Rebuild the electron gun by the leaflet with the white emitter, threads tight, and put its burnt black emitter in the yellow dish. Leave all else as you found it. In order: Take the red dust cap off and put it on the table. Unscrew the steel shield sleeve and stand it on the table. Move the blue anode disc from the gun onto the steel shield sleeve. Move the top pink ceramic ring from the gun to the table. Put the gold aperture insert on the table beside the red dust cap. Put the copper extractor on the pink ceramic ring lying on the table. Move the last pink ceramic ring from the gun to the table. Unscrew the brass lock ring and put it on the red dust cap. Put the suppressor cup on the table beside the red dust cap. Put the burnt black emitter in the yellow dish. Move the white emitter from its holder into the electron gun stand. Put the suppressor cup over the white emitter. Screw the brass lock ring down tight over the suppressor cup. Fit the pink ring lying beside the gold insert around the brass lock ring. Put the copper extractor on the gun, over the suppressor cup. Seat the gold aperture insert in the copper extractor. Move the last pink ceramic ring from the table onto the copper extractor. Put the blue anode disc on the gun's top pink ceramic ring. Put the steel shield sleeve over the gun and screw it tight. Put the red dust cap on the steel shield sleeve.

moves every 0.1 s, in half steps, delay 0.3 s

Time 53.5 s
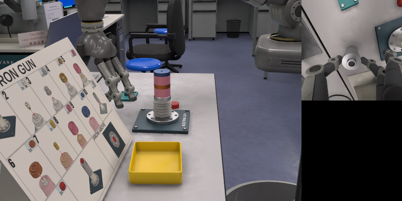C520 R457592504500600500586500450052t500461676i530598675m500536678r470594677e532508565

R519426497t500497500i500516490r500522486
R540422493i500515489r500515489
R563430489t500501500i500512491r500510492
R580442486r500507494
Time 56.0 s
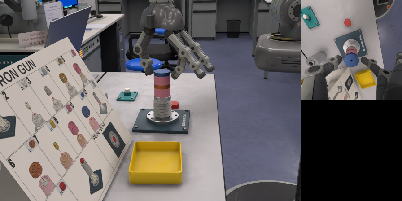C520 R503574494500600500586500450055t500459676i530625657m500538678r470624657e553476574

Rt500505500m500495500
Rt500505500m500495500
Rt500500501m500499500
Rt500502499i500499501m500496499r500499501
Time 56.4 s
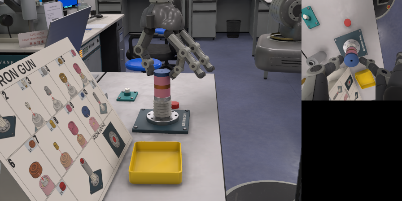C520 R503574494500600500586500450044t500464676i530625657m500532678r470624657e553476574

Rt500505498i500493506m500491497r500495504
R500498500t500507498m500489497r500493506
R500488500t500507498i500492506r500492506
R496474501i500492506r500492506
R477464506i500492506r500492506
R452460510i500492505r500492505
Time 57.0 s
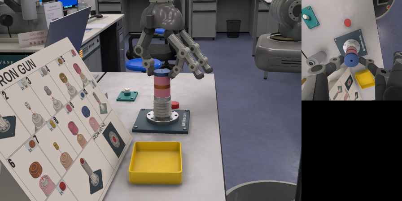C520 R503573494500600500586500450040t500466676i530619662m500530678r470619661e553476574

R424474515i500492505r500492505
R405490520i500492505r500492505
R399504519i500492505r500492505e454554486
R397514518i500492505r500492504
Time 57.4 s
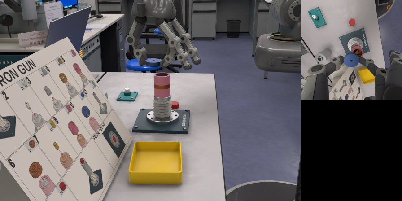C520 R495566496500600500587500450040t500466675i530609669m500530678r470610668e553476574

R401526519i500494503r500492504
R407536518500500502500r500493504
R424548515
R441558512i500497501
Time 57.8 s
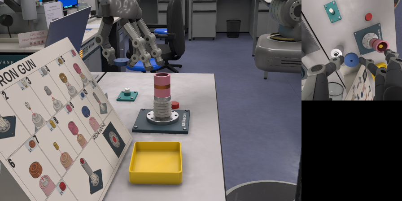C520 R473567500501600500586499450040t500466675i530600674m500530678r470600673e544487570

R469552505
R487538502
R498518502
hold
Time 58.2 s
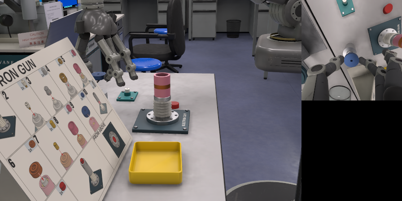C520 R458579503501600500587499450040t500466675i530596676m500530678r470595677e535502564

hold
hold
hold
R500502500
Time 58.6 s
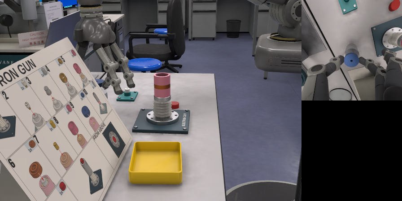C520 R457583503500600500587500450040t500466675i530595676m500530678r470595677e534504564

R500508500
R502512500
R502512500
R500506500
R500502500
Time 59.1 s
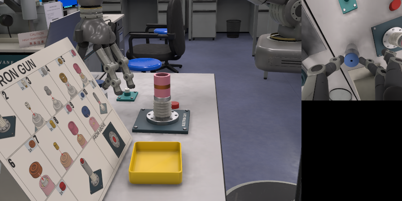C520 R457583503500600500587500450040t500466675i530595676m500530678r470595677e534504564

hold
hold
Rt500505499m500492498
Rt500502500m500497500
